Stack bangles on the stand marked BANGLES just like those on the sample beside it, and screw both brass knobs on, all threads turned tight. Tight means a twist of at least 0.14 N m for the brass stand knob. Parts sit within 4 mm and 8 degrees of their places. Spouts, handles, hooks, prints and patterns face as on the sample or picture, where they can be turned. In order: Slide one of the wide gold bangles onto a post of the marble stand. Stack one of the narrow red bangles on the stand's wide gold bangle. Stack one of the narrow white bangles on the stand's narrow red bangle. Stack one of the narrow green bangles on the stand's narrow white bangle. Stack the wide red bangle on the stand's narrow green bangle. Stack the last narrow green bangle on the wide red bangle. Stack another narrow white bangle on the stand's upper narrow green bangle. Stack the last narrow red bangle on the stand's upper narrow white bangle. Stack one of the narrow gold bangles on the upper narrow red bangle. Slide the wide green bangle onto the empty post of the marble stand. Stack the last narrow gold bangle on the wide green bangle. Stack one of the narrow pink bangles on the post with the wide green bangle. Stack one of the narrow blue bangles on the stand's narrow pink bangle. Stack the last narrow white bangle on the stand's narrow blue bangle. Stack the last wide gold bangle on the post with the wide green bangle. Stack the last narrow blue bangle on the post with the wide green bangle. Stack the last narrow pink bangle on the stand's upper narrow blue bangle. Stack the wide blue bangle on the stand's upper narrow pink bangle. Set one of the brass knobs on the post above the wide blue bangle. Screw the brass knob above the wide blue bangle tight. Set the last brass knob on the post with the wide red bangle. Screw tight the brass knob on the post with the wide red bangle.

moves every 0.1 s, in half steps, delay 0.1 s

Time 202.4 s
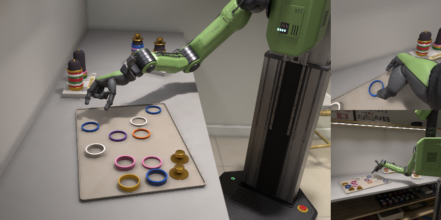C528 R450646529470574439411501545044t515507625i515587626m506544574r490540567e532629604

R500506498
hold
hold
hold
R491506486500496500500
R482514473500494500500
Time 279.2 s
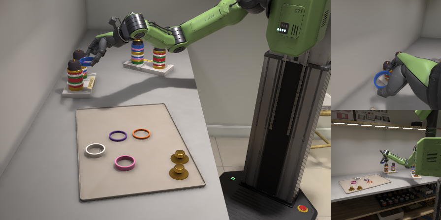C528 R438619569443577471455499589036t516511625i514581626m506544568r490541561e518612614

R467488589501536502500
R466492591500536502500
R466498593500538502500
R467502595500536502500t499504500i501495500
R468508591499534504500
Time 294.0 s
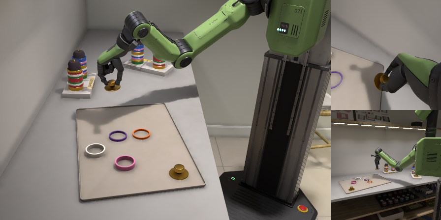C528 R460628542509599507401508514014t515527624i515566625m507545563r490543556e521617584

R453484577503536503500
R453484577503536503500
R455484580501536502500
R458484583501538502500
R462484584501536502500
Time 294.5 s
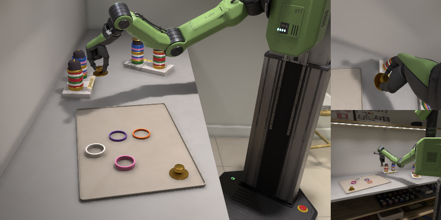C528 R447624563509599506412505547014t515527624i515566625m507545563r490543556e514608593

R464484584501536502500
R466484584501536504500
R467484587501536504500
R471486590501536504500
R475486591501536504500
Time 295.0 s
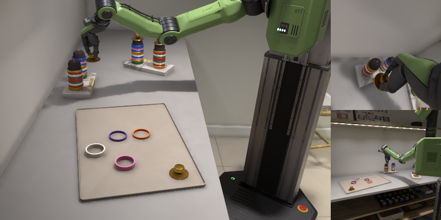C528 R437620586508600503433503575014t515527624i515566625m507545563r490543556e509599601

R477486589501536506500
R479486590500536508500
R483488589498536508500
R487488583499532506500
R491490564499524506500
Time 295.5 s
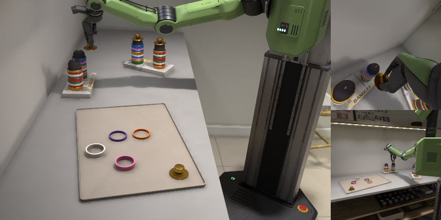C528 R431617611503600500463501593014t515527624i515566625m507545563r490543556e507591609

R494492542501516506500
R497496520
hold
R502500500
hold
R502498500500500500500
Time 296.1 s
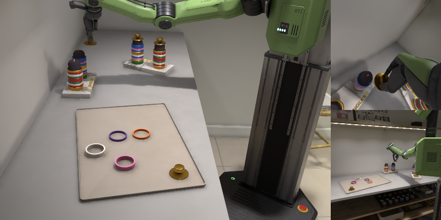C528 R429616619500600500472500596014t515527624i515566625m507545563r490543556e506587612

hold
hold
R500500498
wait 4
R502498499
hold
hold
hold
R496500499500496500500t500511497i502489497
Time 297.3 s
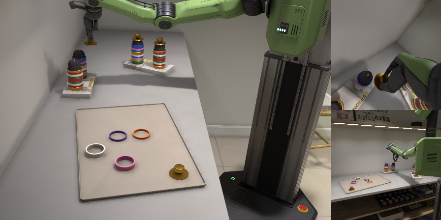C528 R429616618500600500472500596014t515527624i515566625m507545563r490543556e506587612

R490500498500490500500
R484500496500486500500
R482502498500484500500
R480502497500484500500
R481500495500482500500
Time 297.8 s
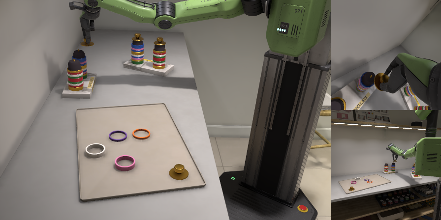C528 R426616618500600500461500592014t515527624i515566625m507545563r490543556e506587612

R481500495500482500500
R480502497500482500500
R478504497500482502500
R479504495500482502500
R481508495500484500500
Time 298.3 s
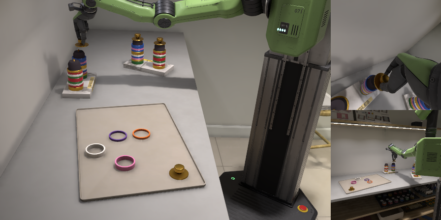C528 R420617617500600500446500584014t515527624i515566625m507545563r490543556e505586610

R484510496500486500500
R490512498
R496514499
hold
hold
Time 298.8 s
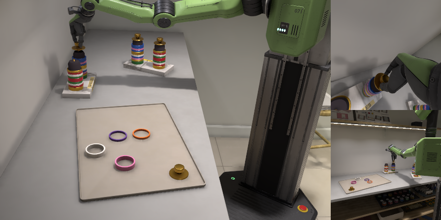C528 R417621617500600500439500580014t515527624i515566625m507545563r490543556e505585609

hold
hold
hold
R502498500
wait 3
R500502500
R500504500500502500500t502511498
R502506500
R502506500
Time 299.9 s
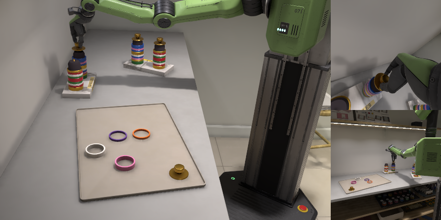C528 R417621617500600500440500580014t515527624i515566625m507545563r490543556e505585609

R500504498
R500504498
R500504500
R500504500500502500500
hold
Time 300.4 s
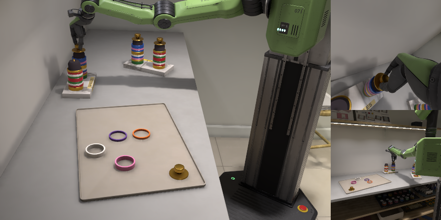C528 R417623617500600500440500580014t516526624i515565625m507545563r490543556e505586609

R500504500
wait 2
Rt501516495i502484495
Rt501518495i502483495
hold
Rt501518495
Ri503482494
hold
Rt501516496i502484496
Rt500502499i500499499m500500502r500500502
Rt500495500i500505500m500500503r500499502
Rt496496500i504504500r500499503
Rt489499500i510501500m500500502
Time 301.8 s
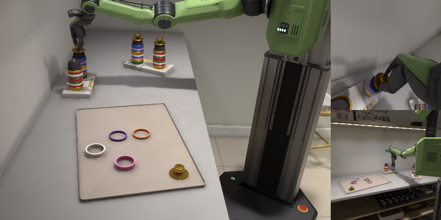C528 R417623617500600500441500581018t515524624i515568625m507545565r490542557e505586609

R500498500500500500500t485505500i515495500m500500502r500500502
Rt486508500i513493500
Rt495509500i506491500m500500502r500500501
Rt505513499i497488497
Rt512516498i491483495r500500501
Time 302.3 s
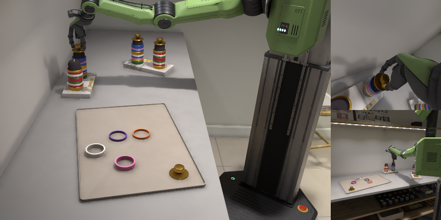C528 R417623617500600500441500581006t499532624i532561625m507545568r490542560e505586609

Rt516512499
hold
Rt516512498i493487495
Rt515513497i492487494m500500501
Rt515515495i492486493
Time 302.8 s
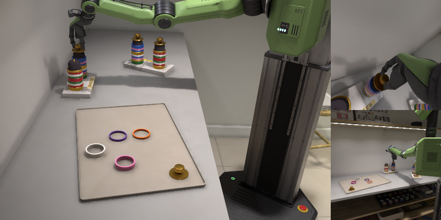C528 R417623617500600500441500581008t504530625i528560626m507545568r490542561e505586609

Ri493485493r500499501
Rt514518494i494484494
Rt513519494i495484494
hold
Rt504501499i497501500
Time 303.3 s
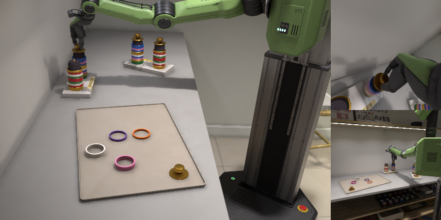C528 R417623617500600500441500581014t513526625i517564625m507545569r490541562e505586609

Rt502499499i499503500
Rt501497499i499505500
Rt499498500i502504500
Rt492500500i507501500
Rt486504500i513496500
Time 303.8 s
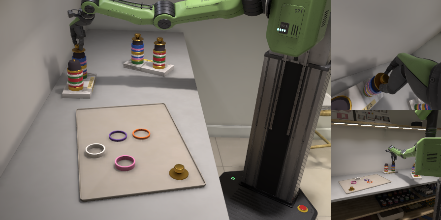C528 R417623617500600500441500581020t514523624i516570626m507545569r490541562e505586609

Rt484507500i514493500
Rt491508500i509492499
Rt501511499i500490498
Rt510515498i493485496
Rt513517497i491483494
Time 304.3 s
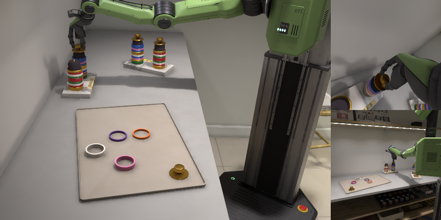C528 R417623617500600500441500581006t499532624i531560625m507545569r490541562e505586609

R500500500t515511499i493487496
hold
Rt516512498i493487495
Rt515514496i492486493
Rt515515495
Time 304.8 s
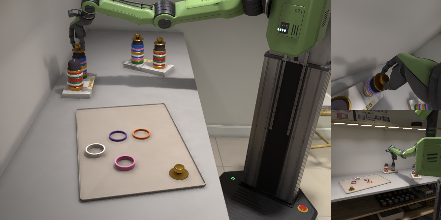C528 R417623617500600500441500581008t504530625i527561626m507545569r490541562e505586609

Rt515517494i494485493
Rt513519494i495484494
Rt512520494
hold
Rt502500499i498502500
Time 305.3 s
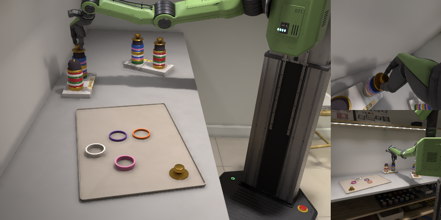C528 R417623617500600500441500581014t514526625i516565625m507545569r490541562e505586609

Rt501497499i499505500
Rt500497499i500505500
Rt495499500i505503500
Rt488502500i511499500
Rt484506500i514494500
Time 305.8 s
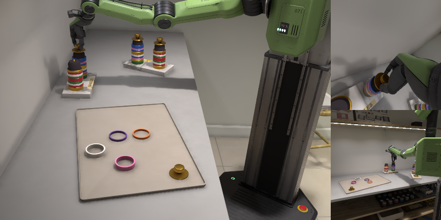C528 R417623617500600500441500581020t512523624i519570625m507545569r490541562e505586609

Rt487507500i512492500
Rt497510500i504491499
Rt507514499i495487497
Rt513517498i491483495
Rt516512499i493487496
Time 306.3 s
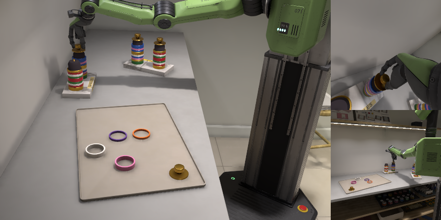C528 R417623617500600500441500581004t500533624i530559625m507545569r490541562e505586609

Ri493487495
Rt515512498
Rt515513496i492487494
Rt515515495i492486493
Rt515516494i492486493
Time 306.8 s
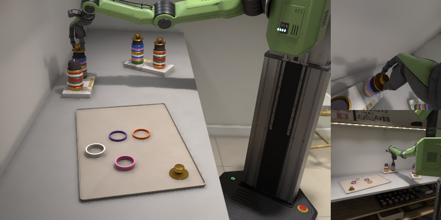C528 R417623617500600500441500581008t504530625i527561626m507545569r490541562e505586609

Rt514518494
Rt513520494i496484494
hold
Rt504501499i497501500
Rt501498499i498504500
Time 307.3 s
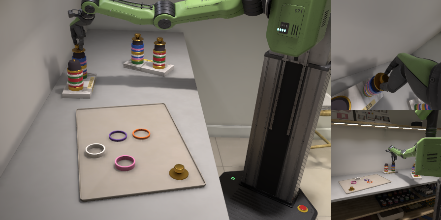C528 R417623617500600500441500581014t515526625i516565625m507545569r490541562e505586609

Rt501497499i499505500
Rt498498500i503503500
Rt491500500i509500500
Rt485505500i514496500
Rt485508500i514493500
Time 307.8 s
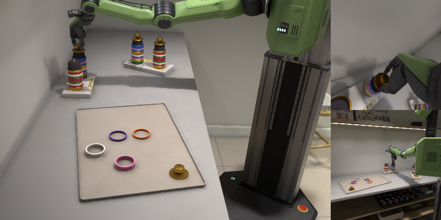C528 R417623617500600500441500581019t509523624i522569625m507545569r490541562e505586609

Rt492509500i507492500
Rt503512499i498489498
Rt512516498i492484495
Rt514517497i492484494
Rt515511499i493487496
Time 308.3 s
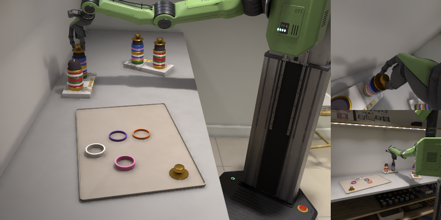C528 R417623617500600500441500581004t500533624i530559625m507545569r490541562e505586609

Rt516511498i493487495
Ri492487494
Rt515514496i492486494
Rt515516495
Rt515517494i494485493
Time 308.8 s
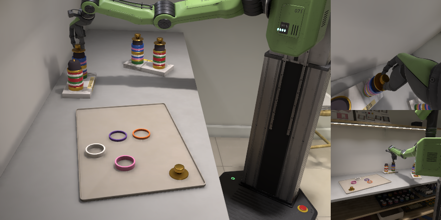C528 R417623617500600500441500581010t505528625i524562626m507545569r490541562e505586609

Rt514519494i495484494
hold
R500500498
Rt502499499i498502500
Rt501497499i499505500
